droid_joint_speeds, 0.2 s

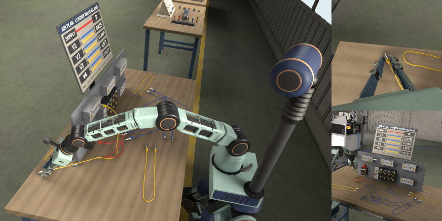R joints -19 60 -6 53 -5 31 1, 831 207 27, 59 5 -80, 30 -94 16, 24. Torso joints 298. Base. Camera 290 886 955, 6 -81 -59, -98 -15 11

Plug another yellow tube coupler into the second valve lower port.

[0.00, -0.01, 0.00, 0.02, 0.00, -0.02, 0.00, 0.99, 0.000, 0.000, 0.000, 0.00]
